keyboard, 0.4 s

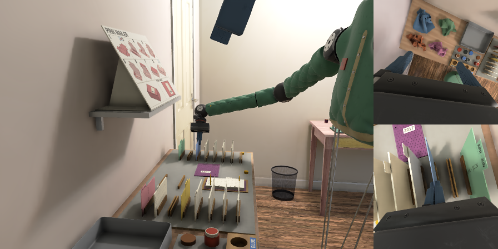R 66 476 1739, -11 82 -56, -98 0 19, 1. L 37 -32 287, -36 93 1, 4 0 100, 110. Base. Camera 573, 0 21 98, 100 1 0

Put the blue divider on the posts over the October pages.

R> a1 r61 s12 k2 e2 l1 x1 L> d1
